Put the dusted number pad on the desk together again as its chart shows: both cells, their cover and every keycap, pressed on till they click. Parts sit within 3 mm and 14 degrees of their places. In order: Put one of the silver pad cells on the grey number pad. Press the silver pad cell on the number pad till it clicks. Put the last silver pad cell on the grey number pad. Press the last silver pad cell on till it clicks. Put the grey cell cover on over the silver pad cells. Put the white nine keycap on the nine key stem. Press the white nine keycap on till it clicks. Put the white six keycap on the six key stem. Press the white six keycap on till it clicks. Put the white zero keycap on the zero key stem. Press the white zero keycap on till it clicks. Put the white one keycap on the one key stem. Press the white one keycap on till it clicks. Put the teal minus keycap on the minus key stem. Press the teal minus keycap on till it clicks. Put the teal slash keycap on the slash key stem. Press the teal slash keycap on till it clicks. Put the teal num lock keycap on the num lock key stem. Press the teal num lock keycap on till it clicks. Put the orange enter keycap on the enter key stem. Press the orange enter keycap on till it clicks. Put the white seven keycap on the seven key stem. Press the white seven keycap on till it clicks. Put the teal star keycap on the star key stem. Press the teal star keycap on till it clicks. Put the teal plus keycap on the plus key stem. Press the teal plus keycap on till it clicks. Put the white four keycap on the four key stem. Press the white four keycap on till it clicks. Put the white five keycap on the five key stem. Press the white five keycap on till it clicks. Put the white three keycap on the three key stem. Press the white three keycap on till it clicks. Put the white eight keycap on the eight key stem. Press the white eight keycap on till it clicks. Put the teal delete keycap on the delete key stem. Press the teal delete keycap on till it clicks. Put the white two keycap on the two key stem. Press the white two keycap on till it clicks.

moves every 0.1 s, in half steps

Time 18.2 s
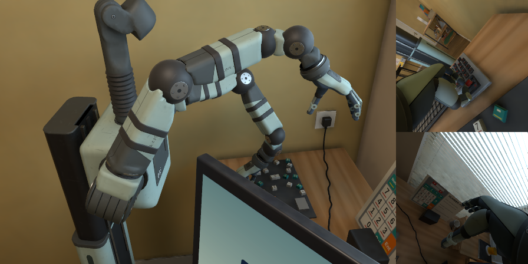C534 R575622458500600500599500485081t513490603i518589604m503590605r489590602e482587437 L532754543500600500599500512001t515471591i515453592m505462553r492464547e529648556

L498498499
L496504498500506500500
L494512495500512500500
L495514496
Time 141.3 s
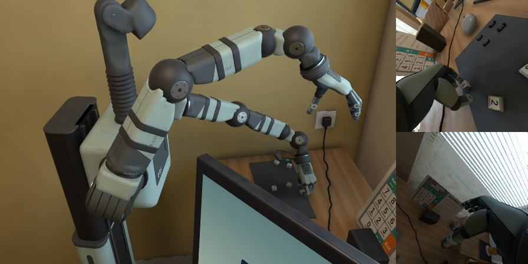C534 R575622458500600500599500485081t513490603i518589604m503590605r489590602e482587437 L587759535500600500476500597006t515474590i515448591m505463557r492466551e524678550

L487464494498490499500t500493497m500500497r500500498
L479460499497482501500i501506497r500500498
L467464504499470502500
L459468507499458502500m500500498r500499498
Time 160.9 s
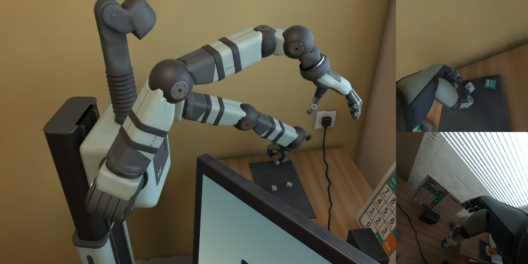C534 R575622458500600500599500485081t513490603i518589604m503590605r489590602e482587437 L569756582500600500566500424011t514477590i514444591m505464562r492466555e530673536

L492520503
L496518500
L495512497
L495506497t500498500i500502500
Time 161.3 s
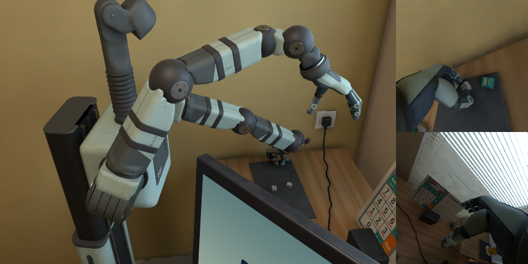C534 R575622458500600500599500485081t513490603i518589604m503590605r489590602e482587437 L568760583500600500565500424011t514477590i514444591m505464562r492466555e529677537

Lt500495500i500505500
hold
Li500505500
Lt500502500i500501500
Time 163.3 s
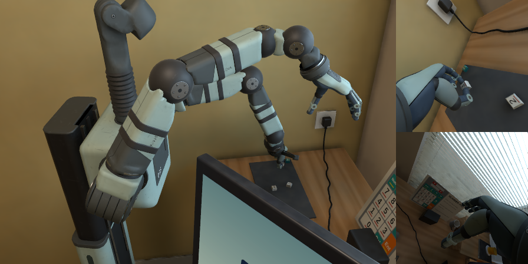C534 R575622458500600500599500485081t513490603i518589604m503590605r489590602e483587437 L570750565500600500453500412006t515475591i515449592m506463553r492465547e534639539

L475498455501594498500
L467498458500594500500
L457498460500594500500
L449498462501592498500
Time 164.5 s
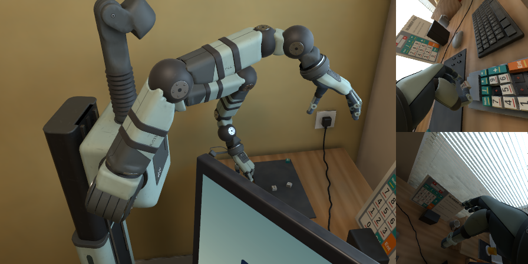C534 R575622458500600500599500485081t513490603i518589604m503590605r489590602e483587437 L531750544501600501433500575006t515475591i515449592m506463553r492464547e530644551

L390506476499588502500e495514515
L403508480499576502500e502518496
L425510484499558502500e506518487
L450510489501540503500e507516481
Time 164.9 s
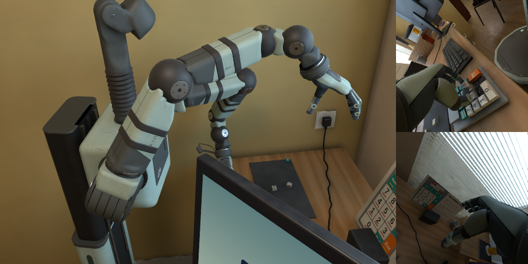C534 R575622458500600500599500485081t513490603i518589604m503590605r489590602e483587437 L511752538501600500485500599006t515475591i515449592m506463553r492464547e530647552

L472506493501522503500e505510485
hold
L495498497
hold
hold
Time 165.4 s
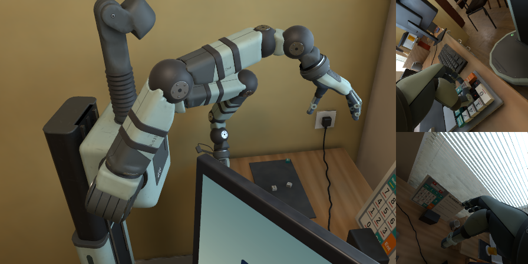C534 R575622458500600500599500485081t513490603i518589604m503590605r489590602e483587437 L509752538500600500491500600006t515475591i515449592m506463553r492464547e531648550

L498504499500498500500
L499510497
L499512497500498500500
L501512498
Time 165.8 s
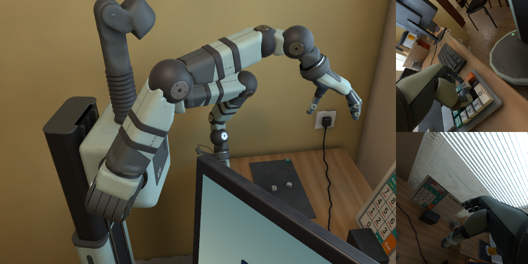C534 R575622458500600500599500485081t513490603i518589604m503590605r489590602e483587437 L509754538500600500490500600006t515475591i515449592m506463553r492464547e531650550

L498510499
L498506499i501506497
L498502499t500497499i500503499
Lt500501500i500499500
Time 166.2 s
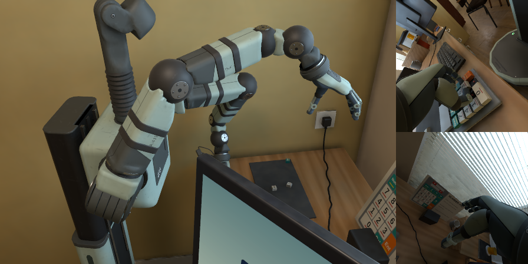C534 R575622458500600500599500485081t513490603i518589604m503590605r489590602e483587437 L509756538500600500490500599006t515475591i515449592m506463553r492464547e531651551

hold
Lt500501500
Lt500502500i500498500
hold
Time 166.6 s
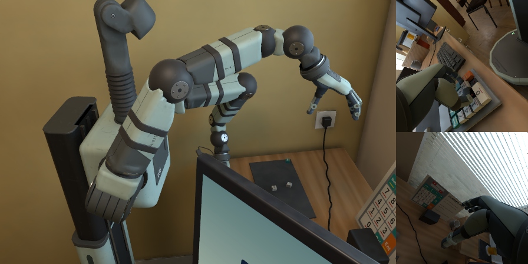C534 R575622458500600500599500485081t513490603i518589604m503590605r489590602e483587437 L509756538500600500490500599008t515476591i515448592m506463553r492464547e531651551

L498496499t500501500
L496492498t500499500i500501500m500501505r500501504
L496492498t500495500i500505500m500501509r500502509
hold
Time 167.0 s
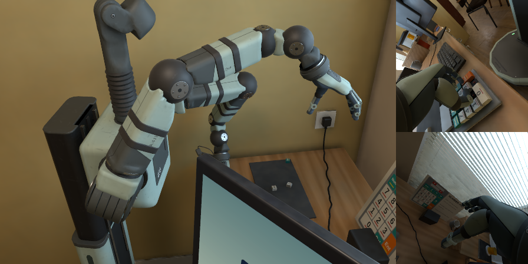C534 R575622458500600500599500485081t513490603i518589604m503590605r489590602e483587437 L509755538500600500490500599007t514475591i515448592m506464558r492466551e531650550

Lt500496500i501505500
Li501505500
Lt500498500i501505500
Lt500497500i500505500
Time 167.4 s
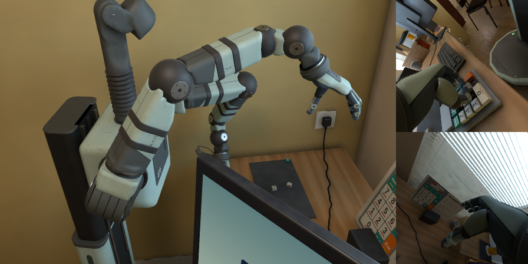C534 R575622458500600500599500485081t513490603i518589604m503590605r489590602e483587437 L509755538500600500490500599000t515471591i516455592m506464562r492466556e531650550

Lt500496500
Lt500495499i500502499
L498502499t500495499
L498510499t500495499
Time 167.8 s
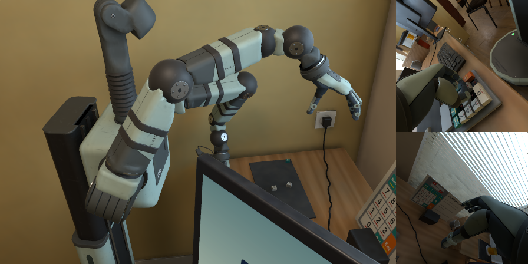C534 R575622458500600500599500485081t513490603i518589604m503590605r489590602e483587437 L509755538500600500490500599000t514468591i516457592m506464562r492466556e531650550

L498514499t500499499i500502499
L497516501t501499499i501503499m500500499r500500498
L497516501t501496498i501505498m500500497
Lt501494498i501506497r500500497
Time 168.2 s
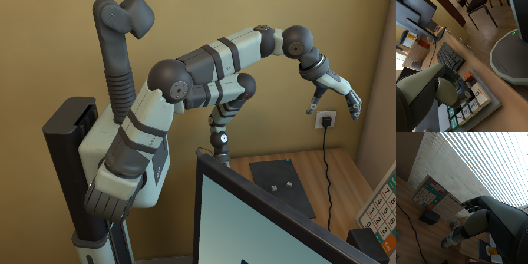C534 R574622458500600500599500485081t513490603i518589604m503590605r489590602e483587437 L509756537500600499490501599000t515467589i517458590m506464561r492466554e531652551

Lm500500497
Lm500500497r500500498
Lr500500498
L497502501m500500497r500500498
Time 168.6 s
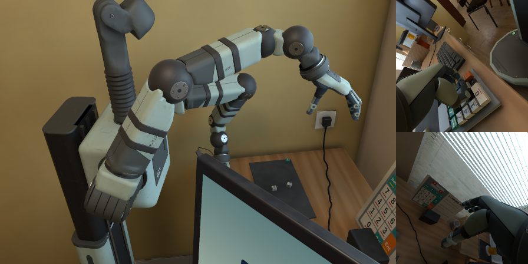C534 R574622458500600500599500485081t513490603i518589604m503590605r489590602e483587437 L509756537500600500489500599000t515467589i517459590m506463557r492466552e531652551

L499488502r500500498
L506478501500494500500t501497499i500503499m500500499r500500499
L515474501500484500500t500504501i499496500m500500503r500500502
L533478500500466500500t500510501i499488501m500500505r500500505
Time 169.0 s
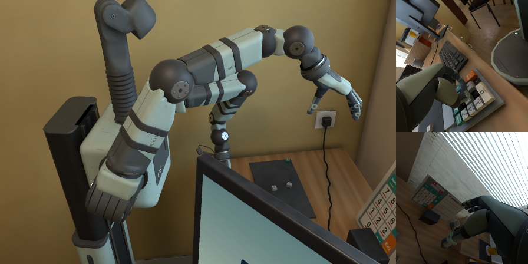C534 R575622458500600500599500485081t513490603i518589604m503590605r489590602e483587437 L511753538500600500485500599000t515467590i517458591m506464556r492466550e531648551

L554482504499450497500t500511502i499486501m500500505
L573488506498434499500t500508501i498490501m500500504r500500503
L588494507500420500500t500503499
L597498506500410500500
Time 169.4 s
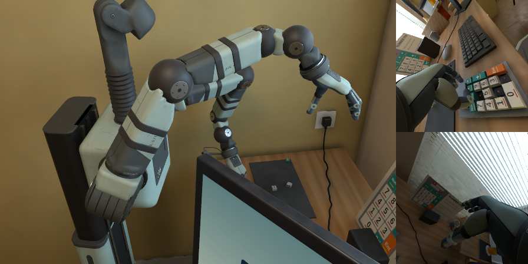C534 R575622458500600500599500485081t513490603i518589604m503590605r489590602e483587437 L525751540500600500443500582011t515477591i515444592m506464562r492466555e529643555

L599496506498408499500
L599498507498410499500
L595502506500412500500
L587506504501420498500
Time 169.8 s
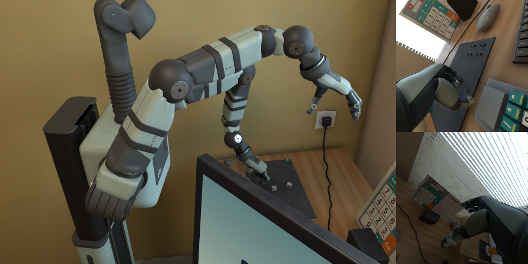C534 R575622458500600500599500485081t513490603i518589604m503590605r489590602e483587437 L544752542499600499407500538011t515477590i514444592m506464562r492466555e530638551

L576510503501430498500
L558512504501444498500
L539512503501462498500
L520510501500478500500
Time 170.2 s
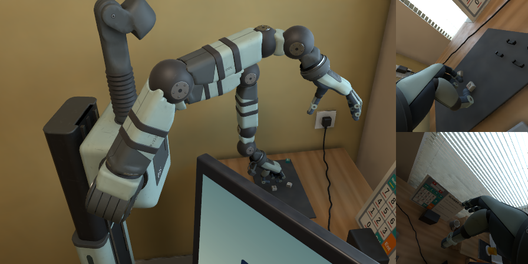C534 R575622458500600500599500485081t513490603i518589604m503590605r489590602e483587437 L559754543500600499401500490011t515477590i514444592m506464562r492466555e532637545

L507504499
hold
hold
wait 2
L498500499
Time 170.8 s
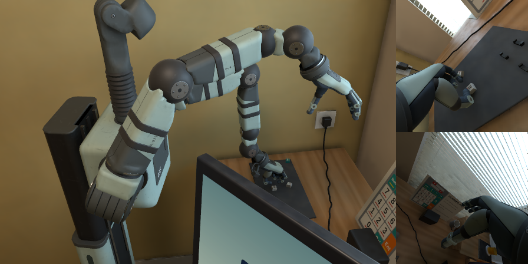C534 R575622458500600500599500485081t513490603i518589604m503590605r489590602e483587437 L560755543500600499401500486011t515477590i514444592m506464562r492466555e532637545

hold
hold
L499500497
L501508498500502500500
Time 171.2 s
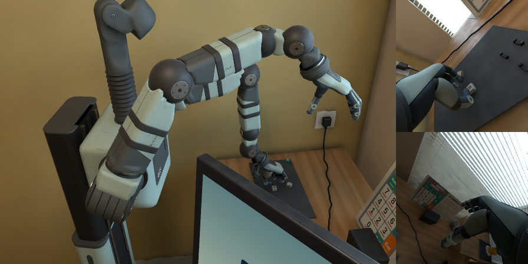C534 R575622458500600500599500485081t513490603i518589604m503590605r489590602e483587437 L561756543500600499401500486011t515477590i514444592m506464562r492466555e532637545

L501518498
L498522499
L498520499
L498514499
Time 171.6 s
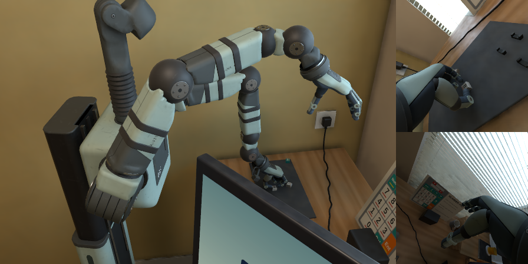C534 R575622458500600500599500485081t513490603i518589604m503590605r489590602e483587437 L561760543500600499401500487011t515477590i514444592m506464562r492466555e533642544

L499508497t500499501i500502500
Lt500495500i501505500
Li501505500
Li501505500
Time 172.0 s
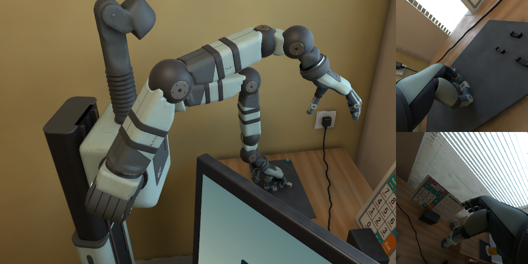C534 R575622458500600500599500485081t513490603i518589604m503590605r489590602e483587437 L561761543500600499401500487006t514474591i515448592m506464562r492466555e533643544

Lt500502499i500501499
Lt500499499i500503498r500500499
Lt501496498i501505497m500500497r500500497
Lt501494498
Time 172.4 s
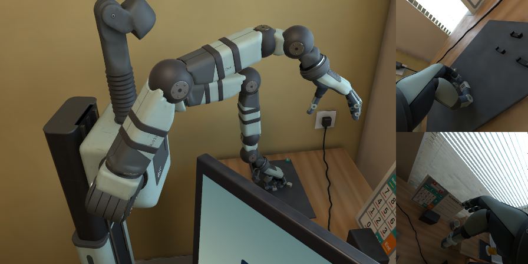C534 R575622458500600500599500485081t513490603i518589604m503590605r489590602e483587437 L561761543500600499401500487006t515475590i515449591m506464560r492466553e533643544

L498496499t501493498i501506498r500500498
L498486499m500500497r500500498
L496476500i501507497r500500498
L489464499501492498500t500493497m500500497r500500498
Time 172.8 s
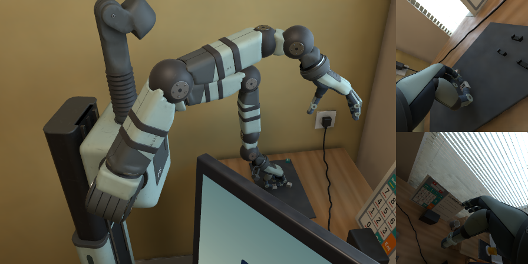C534 R575622458500600500599500485081t513490603i518589604m503590605r489590602e483587437 L561759543500600499401500487006t515475591i515449592m506464557r492466551e532641544

L480458499501480498500
L462460500500464500500m500500497r500500498e495466496
L445470503499448502500e499480488
L435482502499436502500
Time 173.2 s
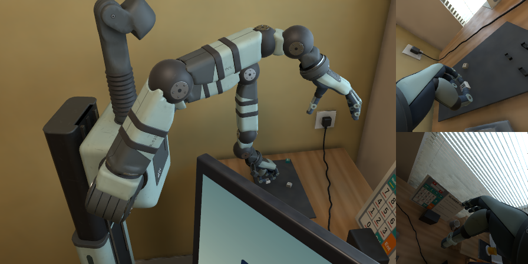C534 R575622458500600500599500485081t513490603i518589604m503590605r489590602e483587437 L552751544500600499409500458006t514475591i515449592m506464554r492466549e531634544

L428492501499428502500m500499499r500499499
L421500502499422502500
L417502502500416500500
L414502503502412501500r500499499
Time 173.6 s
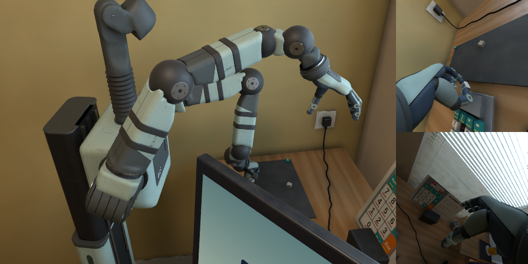C534 R575622458500600500599500485081t513490603i518589604m503590605r489590602e483587437 L536750544500600499446499416006t514475591i515449592m506463553r492465548e534641537

L412502504502410501500
L419506503502418501500
L432508503502432501500
L450508503500450500500
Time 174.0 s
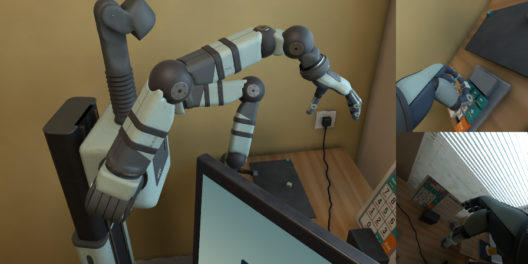C534 R575622458500600500599500485081t513490603i518589604m503590605r489590602e483587437 L521751544501600500497500400006t514475591i515449592m506463553r492464547e535646534

L464508501499466502500
L480506499499480502500
L492502498
hold
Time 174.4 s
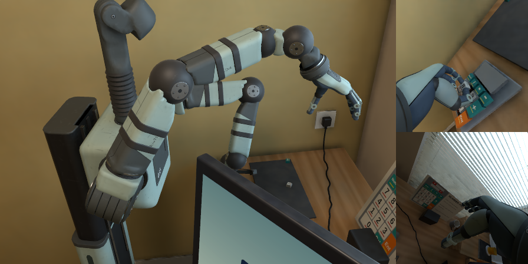C534 R575622458500600500599500485081t513490603i518589604m503590605r489590602e483587437 L518752545500600500510500400006t514475591i515449592m506463553r492464547e535648536

L496498498
hold
L498502499500498500500
L496508498500492500500
L496510498
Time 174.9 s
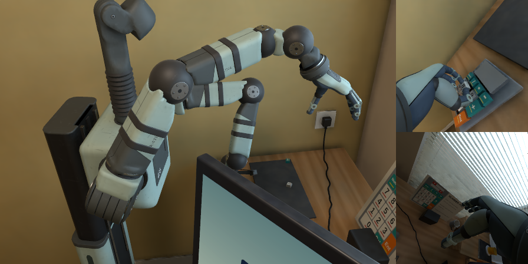C534 R575622458500600500599500485081t513490603i518589604m503590605r489590602e483587437 L518754544500600500513500401006t514475591i515449592m506463553r492464547e535649536

L496510498
L498510499
L498508499t501494497i500506497r500499500
Lt500497499i500503499
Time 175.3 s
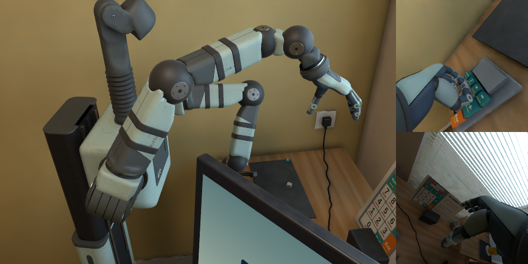C534 R575622458500600500599500485081t513490603i518589604m503590605r489590602e483587437 L518756544500600500513500401006t515475591i515449592m506463553r492464547e535651535

Lt499500500i501500500r500501500
Lt500501500i501499500r500501500
hold
Lt500501500i499498500
